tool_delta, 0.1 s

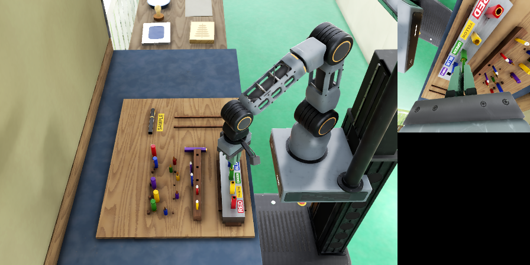R 98 925 754, -1 100 1, -74 0 -67, 6. Base. Camera 1088, -1 73 68, 100 1 0

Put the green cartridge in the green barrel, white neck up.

R500500524500500500499 B500500500
